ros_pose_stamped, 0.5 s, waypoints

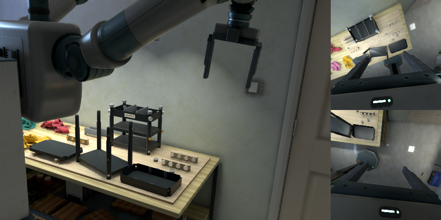R 414 -485 1379, 4 13 -99, 23 -97 -11, 128. L 654 105 1485, 0 0 -100, 0 -100 0, 128. Base. Camera -410 -917 1511, 75 61 -26, 64 -76 5
right_pose: {position: {x: 0.4136, y: -0.4853, z: 1.3790}, orientation: {x: -0.991, y: -0.115, z: -0.026, w: 0.061}}
right_gripper: {position: 0.1280}
left_pose: {position: {x: 0.6543, y: 0.1046, z: 1.4849}, orientation: {x: -1.000, y: 0.000, z: 0.001, w: 0.001}}
left_gripper: {position: 0.1280}
base: {forward: 0.0000, left: 0.0000, turn_left: 0.000}

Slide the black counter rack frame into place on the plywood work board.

right_pose: {position: {x: 0.3959, y: -0.4914, z: 1.2942}, orientation: {x: -0.951, y: -0.282, z: -0.050, w: 0.119}}
left_pose: {position: {x: 0.6544, y: 0.1047, z: 1.4850}, orientation: {x: -1.000, y: 0.000, z: 0.000, w: 0.001}}
